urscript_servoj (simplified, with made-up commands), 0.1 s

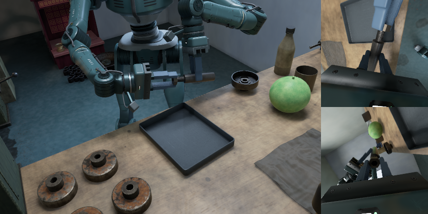R joints 67 -4 -66 37 -39 70 -169, 523 172 995, -29 95 -12, -19 -18 -97, 30. L joints 59 47 -48 113 -124 104 -21, 497 247 991, 36 8 -93, -87 -33 -36, 27. Torso joints 397. Camera 1254 243 1445, -79 -13 -60, -10 99 -8
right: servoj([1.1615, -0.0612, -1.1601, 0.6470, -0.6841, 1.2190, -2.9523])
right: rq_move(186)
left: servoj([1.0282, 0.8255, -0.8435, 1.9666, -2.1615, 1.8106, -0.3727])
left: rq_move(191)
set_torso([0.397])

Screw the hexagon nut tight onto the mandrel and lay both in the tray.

right: servoj([1.1739, -0.0496, -1.2058, 0.6626, -0.6409, 1.2009, -2.5440])
right: rq_move(200)
left: servoj([1.0290, 0.8284, -0.8375, 1.9733, -2.1580, 1.8099, -0.3698])
left: rq_move(255)
